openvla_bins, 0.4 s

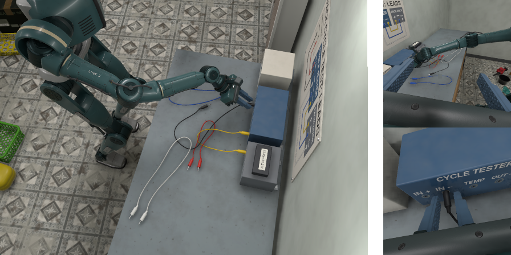R 223 -98 1382, 76 46 45, -23 85 -47, 25. L -73 -584 1304, 4 96 -28, -98 10 18, 110. Base. Camera 2043, -1 -48 -88

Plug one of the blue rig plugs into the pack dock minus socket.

103 110 112 128 126 125 66 128 128 128 128 128 128 255 128 128 128
